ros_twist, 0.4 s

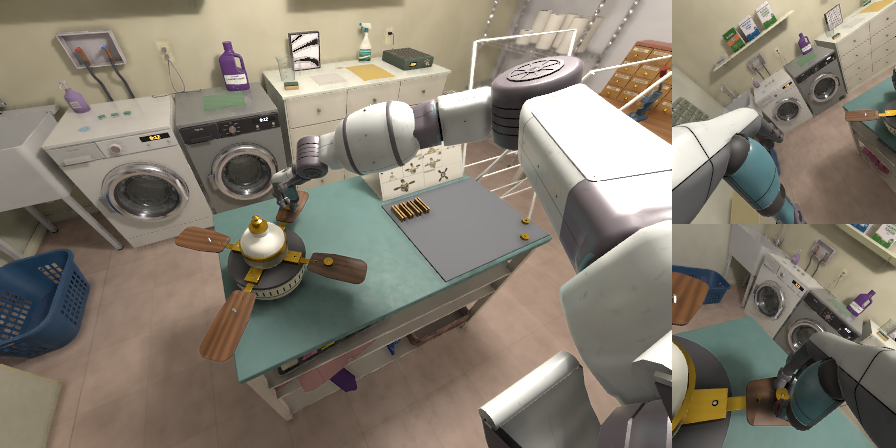R 788 -160 120, 1 0 -100, 94 33 0, 13, tips 21 41 153, 34 75 155, 8 72 154. L 454 476 558, 0 0 -100, -100 0 0, 119, tips 21 14 152, 30 -130 154, 6 -130 154. Base. Head -25 46. Camera 150 -35 685, 63 -29 -72, -42 -91 0

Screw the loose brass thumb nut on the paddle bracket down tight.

right_twist: {linear: {x: 0.000, y: 0.003, z: 0.000}, angular: {x: 0.00, y: 0.00, z: -0.73}}
right_gripper: {position: 0.000}
right_thumb: {thumb_x: 0.000, thumb_y: 0.000, thumb_z: 0.000}
right_index: {index_x: 0.000, index_y: 0.000, index_z: 0.000}
right_middle: {middle_x: 0.000, middle_y: 0.000, middle_z: 0.000}
left_twist: {linear: {x: 0.000, y: 0.000, z: 0.000}, angular: {x: 0.00, y: 0.00, z: 0.00}}
left_gripper: {position: 0.119}
left_thumb: {thumb_x: 0.000, thumb_y: 0.000, thumb_z: 0.000}
left_index: {index_x: 0.000, index_y: 0.000, index_z: 0.000}
left_middle: {middle_x: 0.000, middle_y: 0.000, middle_z: 0.000}
cmd_vel: {linear: {x: 0.000, y: 0.000}, angular: {z: 0.000}}
head: {pan: 0.00, tilt: 0.00}
